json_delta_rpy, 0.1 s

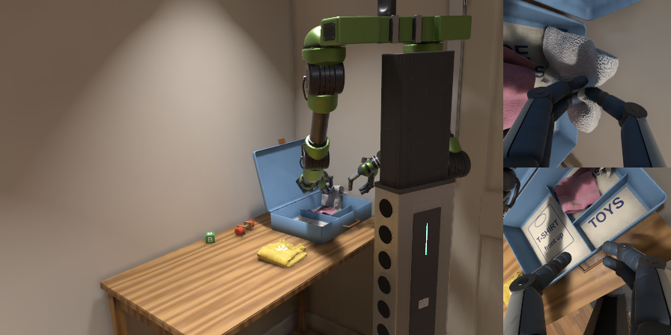R 360 -142 188, 47 18 -86, -18 -94 -29, 42, tips 0 -30 146, 12 29 147, -12 29 147. L 613 -182 124, 31 -73 -60, 22 -56 80, 0, tips 0 5 141, 12 -7 144, -12 -8 144. Base. Camera -1178 1095 782, 88 -41 -24, -43 -90 -5

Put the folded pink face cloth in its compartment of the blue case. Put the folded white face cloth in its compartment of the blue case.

{"left": {"position": {"x": -1.5, "y": 2.3, "z": -4.0}}}
